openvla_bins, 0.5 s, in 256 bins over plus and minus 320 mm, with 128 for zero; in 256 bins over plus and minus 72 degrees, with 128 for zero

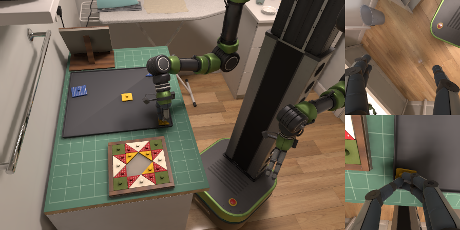R -40 10 1118, -5 69 73, -35 -69 63, 0, tips 0 -7 145, 12 7 147, -12 5 145. L 400 201 1002, -17 92 36, 53 -23 82, 126, tips 0 75 145, 12 -74 147, -12 -74 147. Base. Camera 870, 5 -68 -73

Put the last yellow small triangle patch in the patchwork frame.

129 123 123 128 128 128 0 128 128 128 128 128 128 128 128 128 128 128 128 128 128 128 255 128 128 128 128 128 128 128 128 128 128 128 128
